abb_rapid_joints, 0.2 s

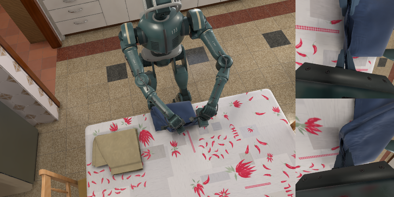R joints 74 -5 -81 25 89 -85 -78, 569 -13 52, -20 19 -96, -95 -29 14, 7. L joints 76 18 -92 53 100 -77 -61, 558 101 51, -15 -23 -96, -99 8 14, 5. Torso joints 396. Base. Camera 1138 -166 1404, -52 -1 -85, 17 98 -11
T_ROB_R: MoveAbsJ [74.1,-5.2,-80.7,24.6,88.9,-85.1,-78.0], vmax, fine, tool0;
T_ROB_R: g_MoveTo 6.6;
T_ROB_L: MoveAbsJ [76.4,18.0,-92.2,53.3,99.6,-76.8,-60.9], vmax, fine, tool0;
T_ROB_L: g_MoveTo 4.9;
Set_torso [396.0];
Set_base [0.0,0.0,0.0];

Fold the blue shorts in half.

T_ROB_R: MoveAbsJ [74.1,-5.1,-80.8,24.8,88.8,-85.1,-77.9], vmax, fine, tool0;
T_ROB_R: g_MoveTo 5.3;
T_ROB_L: MoveAbsJ [76.3,17.9,-92.0,52.7,100.0,-77.1,-61.6], vmax, fine, tool0;
T_ROB_L: g_MoveTo 0.0;
Set_base [0.2,-0.3,0.0];
